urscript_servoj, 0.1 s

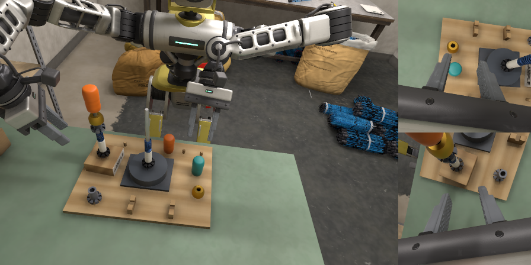R joints 121 35 -127 58 -35 95 -101, 515 -243 174, -20 37 -91, 89 46 0, 42. L joints 130 31 -113 123 77 -66 -91, 454 71 162, 64 -8 -76, -12 -99 1, 40. Torso joints 300. Base. Camera 906 39 607, -72 5 -70, -5 99 12
servoj([2.1175, 0.6057, -2.2118, 1.0130, -0.6115, 1.6604, -1.7699]) # right
rq_move(158) # right
servoj([2.2691, 0.5422, -1.9720, 2.1451, 1.3405, -1.1522, -1.5894]) # left
rq_move(161) # left
set_torso([0.300])
set_base([0.000, 0.000, 0.0000])

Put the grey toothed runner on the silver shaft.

servoj([1.9909, 0.6409, -2.1371, 1.0108, -0.5763, 1.4662, -1.5443]) # right
servoj([2.3020, 0.7309, -2.0057, 2.1794, 1.3582, -1.1411, -1.7537]) # left
set_base([0.000, 0.000, 0.0001])
